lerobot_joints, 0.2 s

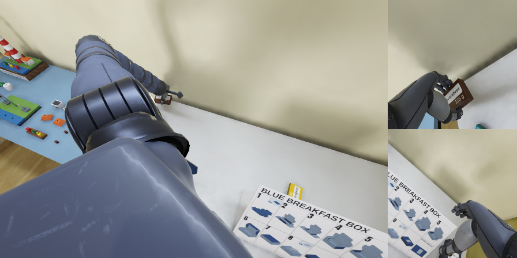R joints 17 66 -15 125 71 -66 -1, 456 -270 377, 6 0 -100, 77 64 4, 85, tips 15 -3 124, 21 97 126, 4 97 125, -12 98 122, -28 98 106. L joints 1 79 -57 74 18 -31 97, 293 705 91, -19 17 -97, -67 -74 0, 53, tips 15 -13 124, 21 -81 125, 4 -81 125, -12 -81 122, -28 -76 109. Torso joints 898. Base. Head 57 58. Camera 87 58 815, 28 44 -85, 84 -54 0
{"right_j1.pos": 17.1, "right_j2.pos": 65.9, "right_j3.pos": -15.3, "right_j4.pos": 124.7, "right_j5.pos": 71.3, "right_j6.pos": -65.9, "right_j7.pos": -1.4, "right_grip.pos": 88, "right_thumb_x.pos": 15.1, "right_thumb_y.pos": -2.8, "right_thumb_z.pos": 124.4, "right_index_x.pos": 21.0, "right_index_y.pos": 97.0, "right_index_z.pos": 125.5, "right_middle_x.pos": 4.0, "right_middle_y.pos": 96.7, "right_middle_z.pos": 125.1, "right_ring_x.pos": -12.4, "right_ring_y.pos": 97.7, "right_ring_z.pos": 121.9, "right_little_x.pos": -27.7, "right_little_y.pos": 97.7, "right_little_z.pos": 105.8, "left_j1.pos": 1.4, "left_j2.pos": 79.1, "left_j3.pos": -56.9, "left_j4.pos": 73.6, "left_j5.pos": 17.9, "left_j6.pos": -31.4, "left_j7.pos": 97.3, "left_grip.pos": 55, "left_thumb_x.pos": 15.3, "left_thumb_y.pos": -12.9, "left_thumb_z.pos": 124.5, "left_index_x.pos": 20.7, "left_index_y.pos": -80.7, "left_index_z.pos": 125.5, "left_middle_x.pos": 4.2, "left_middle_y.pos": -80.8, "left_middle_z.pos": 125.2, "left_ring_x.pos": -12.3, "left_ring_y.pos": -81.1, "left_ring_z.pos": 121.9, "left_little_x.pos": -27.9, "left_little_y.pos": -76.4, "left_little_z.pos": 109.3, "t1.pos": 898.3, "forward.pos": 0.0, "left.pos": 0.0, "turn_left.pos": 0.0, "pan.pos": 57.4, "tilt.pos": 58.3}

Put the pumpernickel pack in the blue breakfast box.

{"right_j1.pos": 17.0, "right_j2.pos": 66.0, "right_j3.pos": -15.2, "right_j4.pos": 124.7, "right_j5.pos": 71.4, "right_j6.pos": -65.8, "right_j7.pos": -1.5, "right_grip.pos": 89, "right_thumb_x.pos": 15.2, "right_thumb_y.pos": -3.1, "right_thumb_z.pos": 124.4, "right_index_x.pos": 20.9, "right_index_y.pos": 97.2, "right_index_z.pos": 125.4, "right_middle_x.pos": 4.0, "right_middle_y.pos": 96.9, "right_middle_z.pos": 125.1, "right_ring_x.pos": -12.4, "right_ring_y.pos": 98.1, "right_ring_z.pos": 122.0, "right_little_x.pos": -27.7, "right_little_y.pos": 97.6, "right_little_z.pos": 105.8, "left_j1.pos": 1.8, "left_j2.pos": 79.9, "left_j3.pos": -56.0, "left_j4.pos": 79.2, "left_j5.pos": 16.6, "left_j6.pos": -36.3, "left_j7.pos": 98.1, "left_grip.pos": 39, "left_thumb_x.pos": 15.0, "left_thumb_y.pos": -32.1, "left_thumb_z.pos": 121.5, "left_index_x.pos": 20.6, "left_index_y.pos": -69.1, "left_index_z.pos": 124.3, "left_middle_x.pos": 3.7, "left_middle_y.pos": -74.3, "left_middle_z.pos": 124.0, "left_ring_x.pos": -12.2, "left_ring_y.pos": -79.4, "left_ring_z.pos": 121.8, "left_little_x.pos": -28.0, "left_little_y.pos": -76.2, "left_little_z.pos": 109.3, "t1.pos": 898.4, "forward.pos": 0.2, "left.pos": 0.0, "turn_left.pos": 0.0, "pan.pos": 57.2, "tilt.pos": 58.3}
